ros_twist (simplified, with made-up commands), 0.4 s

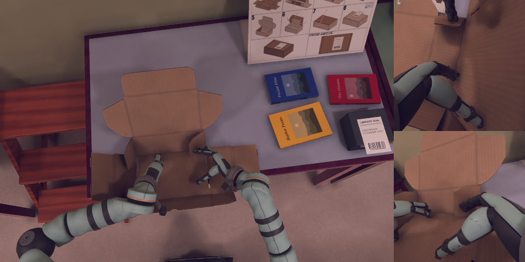R 531 -57 51, -4 86 -51, 100 2 -4, 81, tips 13 -10 103, 18 88 105, 4 89 105. L 531 93 12, 18 28 -94, -88 47 -3, 81, tips 13 10 103, 18 -88 104, 3 -89 105. Base. Camera 310 -72 1084, 31 1 -95, -6 -100 -3

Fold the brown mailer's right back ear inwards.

right_twist: {linear: {x: -0.065, y: -0.165, z: 0.040}, angular: {x: 0.00, y: 0.00, z: 0.00}}
right_gripper: {position: 0.081}
right_thumb: {thumb_x: 0.000, thumb_y: 0.000, thumb_z: 0.000}
right_index: {index_x: 0.000, index_y: 0.003, index_z: 0.000}
right_middle: {middle_x: 0.000, middle_y: 0.000, middle_z: 0.000}
left_twist: {linear: {x: 0.000, y: -0.001, z: 0.000}, angular: {x: 0.00, y: 0.00, z: 0.00}}
left_gripper: {position: 0.072}
left_thumb: {thumb_x: 0.000, thumb_y: -0.002, thumb_z: -0.002}
left_index: {index_x: 0.000, index_y: 0.000, index_z: 0.000}
left_middle: {middle_x: 0.000, middle_y: 0.000, middle_z: 0.000}
cmd_vel: {linear: {x: 0.000, y: 0.000}, angular: {z: 0.000}}
